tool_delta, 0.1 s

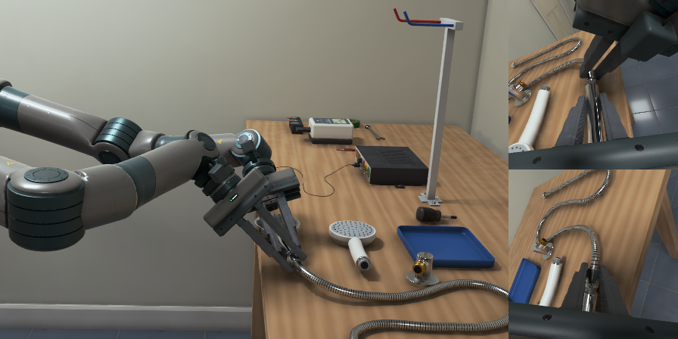R 87 497 1085, 71 64 -29, -70 68 -21, 21. L 79 504 1157, 28 50 -82, -95 28 -16, 25. Camera 529, 1 29 96, 100 -4 0

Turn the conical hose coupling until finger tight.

R499496500459500489479 L500502500498499501475
